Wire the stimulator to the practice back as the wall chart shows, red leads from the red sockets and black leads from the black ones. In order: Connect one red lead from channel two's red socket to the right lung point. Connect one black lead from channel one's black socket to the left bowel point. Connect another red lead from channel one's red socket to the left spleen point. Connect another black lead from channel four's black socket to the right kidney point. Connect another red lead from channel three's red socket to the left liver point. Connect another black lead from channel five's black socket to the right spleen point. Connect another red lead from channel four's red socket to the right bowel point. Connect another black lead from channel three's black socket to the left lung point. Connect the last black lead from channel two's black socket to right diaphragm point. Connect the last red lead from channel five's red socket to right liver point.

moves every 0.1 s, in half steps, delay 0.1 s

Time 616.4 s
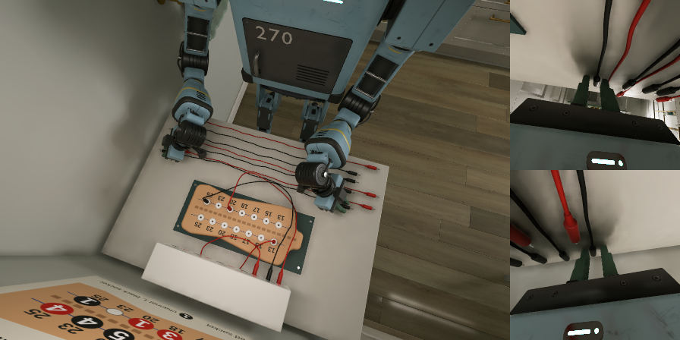C571 R410708343433574506491499400022e441673416 L568707288560574469545500589021e578677368

R501506503501500498478 L498506496502500501479
hold
hold
hold
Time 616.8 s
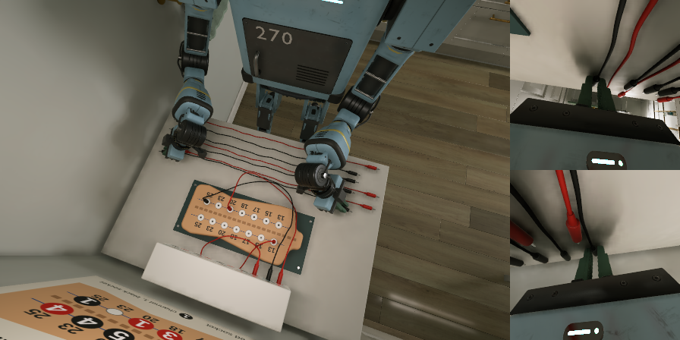C571 R410708344433574506491500400011e441673417 L568707287560574469545500589011e578677368

R499502497 L501502503
R499494497 L501496503
R503480488502494497500 L497486498496502507500
R508464469508484495500 L487476491484504513500e515502507
R519454445514470490500 L475478486474508521500e525502514
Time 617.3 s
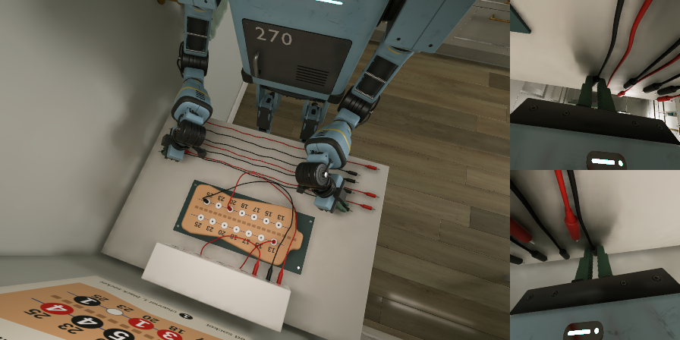C571 R411705342434575505494502400011e440673414 L567705287557575467546504589011e579677369

R528450420519456486500 L464486479465510532500e529502529
R532448404520446484500 L454488475459514540500
R535452399519442486500e473476420 L450490474457518544500
R538454394512440489500e477474425 L448486473459520545500
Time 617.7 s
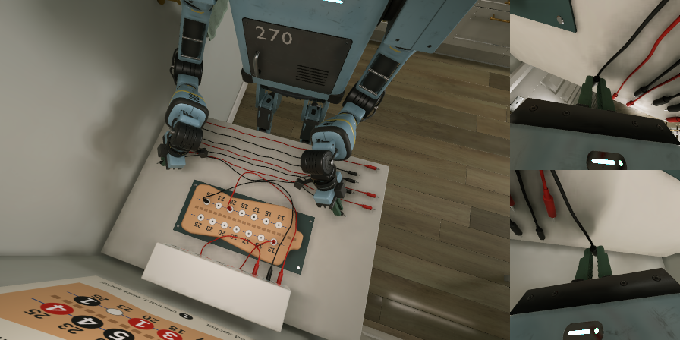C571 R417694323442581494530514406011e434669398 L558701282534574442548540578011e586678376

R539454392504438491500e482474436 L442482472462524547500
R542454391495436492500e486474448 L437478469467528548500
R544458395487438494500e487478461 L433478471473532549500
R546460396479440496500e487480472 L427472469480534549500
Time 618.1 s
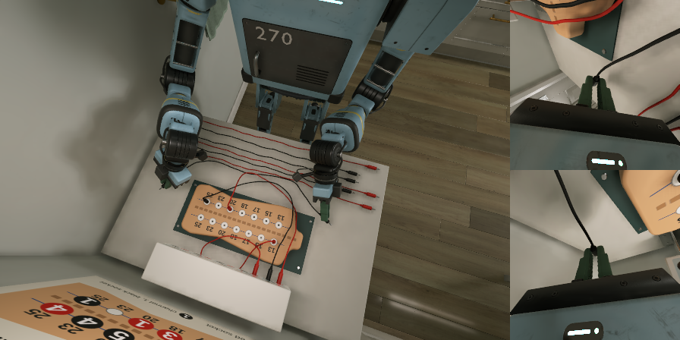C571 R426684300455584470570513430011e431663385 L545697276496561421540574554011e595677380

R545462401473442497500 L422470466490538548500
R540468414472452499500 L416466464500542548500e555488416
R531478437477464499500 L412464467511544545500e555480390
R521486461484476499500 L411462471522542540500e541470374
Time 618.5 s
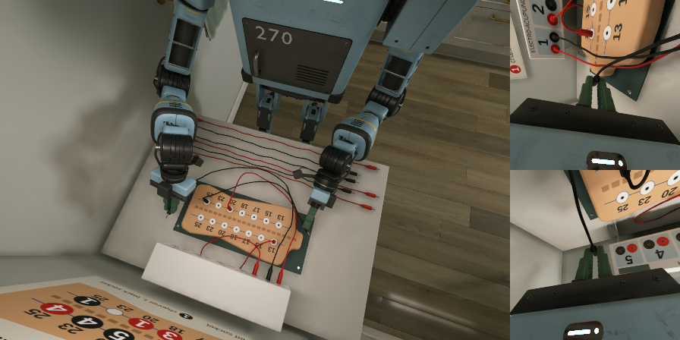C571 R435676280474577442592502462011e429660381 L527690269453547425523588541011e605675364

R508496484493490500500 L411462475532538535500e524462368
R501500496497498501500 L412462478540534531500e499458373
L411464483547530526500
L408464490555526522500
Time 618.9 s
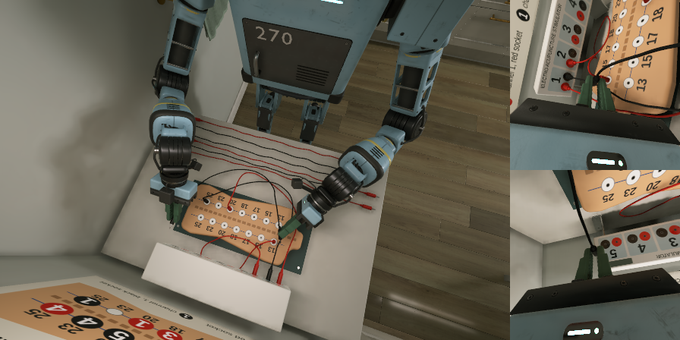C571 R437675276479574436595500469011e429660381 L507681264424546454513580558011e605667337

R499500502 L405464500560518515500
L404466509560508510500
L401470519560496503500
L403478528558486495500
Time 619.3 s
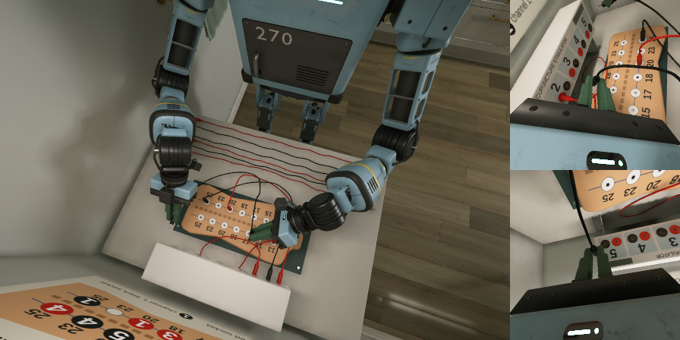C571 R437675276478574436595500469011e429660382 L486674265415551484513549587011e586661324

L404484538554476490500e406478487
L409492541548470486500e413480498
L422504540540468483500
L442522534529472485500
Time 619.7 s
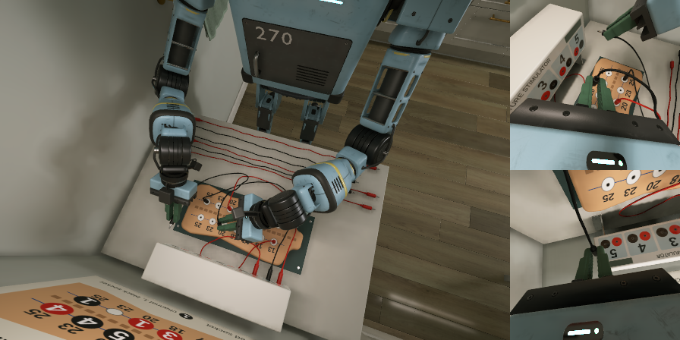C571 R437675276478574436595500468011e429660382 L466671273422562492498511599011e566656324

L466542519515482491500
L487558508507492497500
L496564502
L499556502500500500500
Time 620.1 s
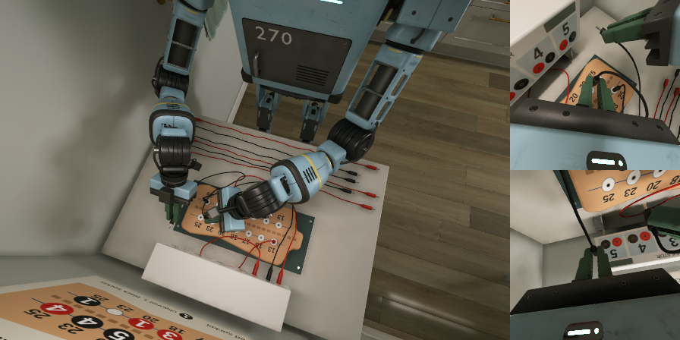C571 R437675276479574436595500469011e429660382 L459681277427567490487500599011e560658328

L502538501
L502522501
L500510500
L500504500
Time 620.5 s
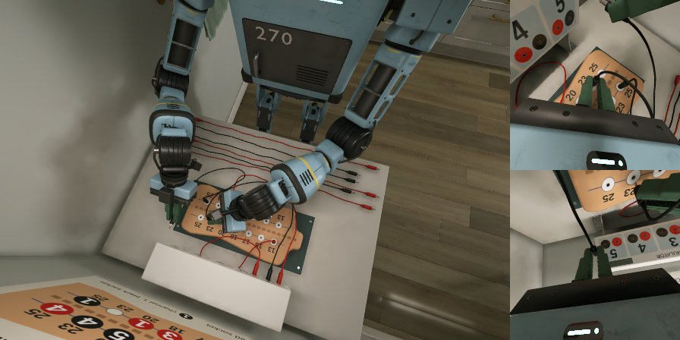C571 R437675276479574436595500469011e429660382 L459689277427567490487500599011e560659329

hold
hold
L503502499
L504506501
L503510499
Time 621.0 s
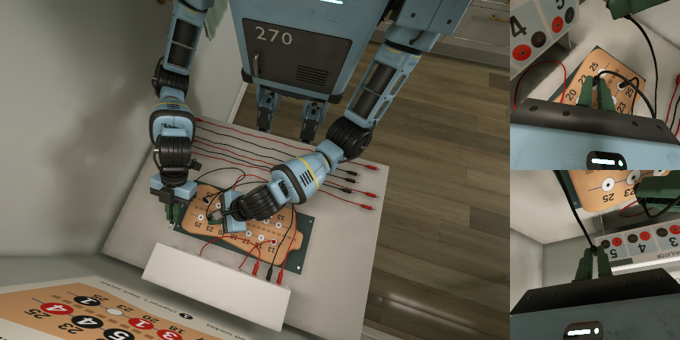C571 R437675276479574436595500469011e429660382 L459690277427567490487500599011e561659329

L500514500
L498516499
L500518500
hold
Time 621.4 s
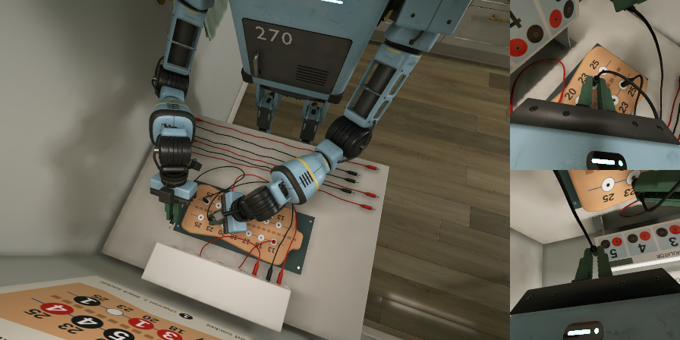C571 R437675276478574436595500468011e429660382 L459692277426567490487500599011e560659330

hold
hold
L501506498
L500514500
L500520500
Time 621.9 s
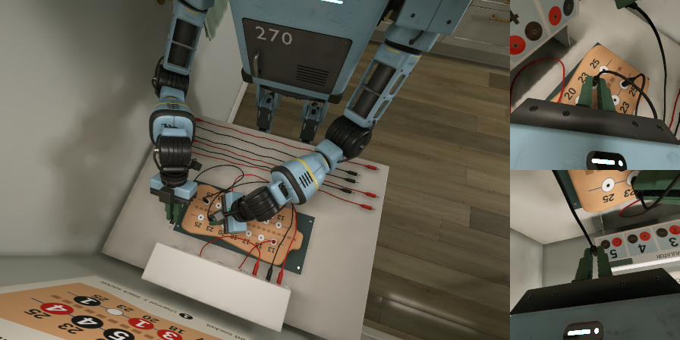C571 R437675277478574436595500469011e429660382 L459693277426567490487500599011e560659330

L502522501501500496500
L502526501502500494500
L502526501501500491500
L502520501501500491500
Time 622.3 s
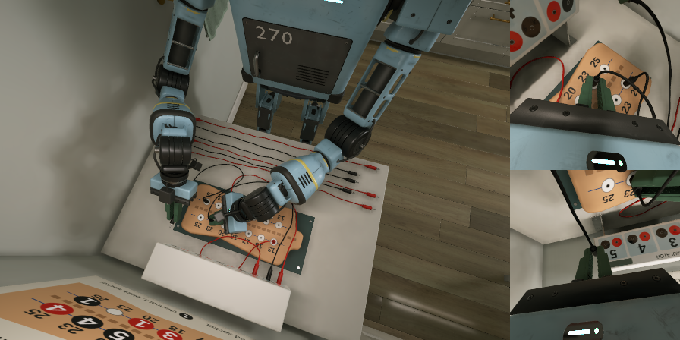C571 R437675277479574436595500469011e429660382 L459694277427567490487501599011e560659330

L502524501502500494500
hold
hold
L502512501
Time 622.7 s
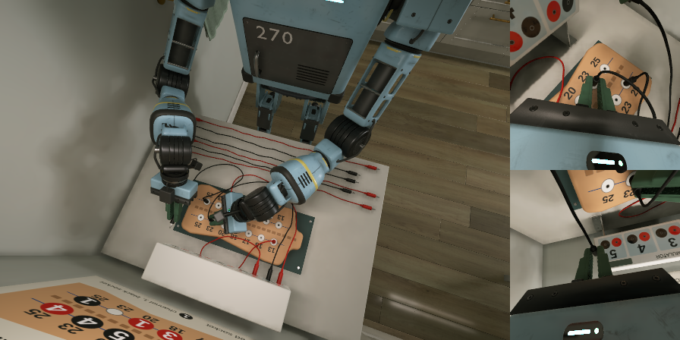C571 R437675277478574436595500469011e429660382 L459694277427567490487501599011e560659330

L500502500501500496510
L500500500502500497508
hold
hold
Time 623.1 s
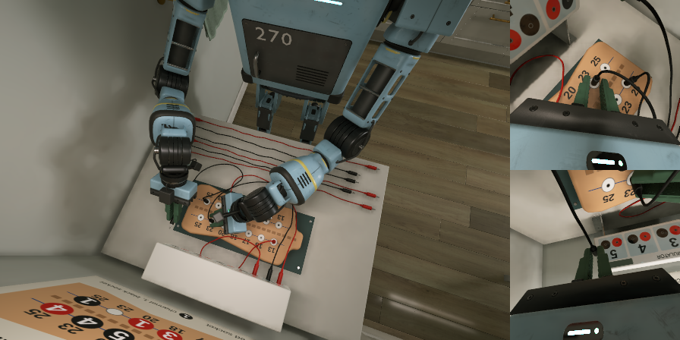C571 R437674276478574436595500469011e429660381 L459694276428568490486500599019e559659330

L502498501
L506492502
L511482502
R506502499 L518466502
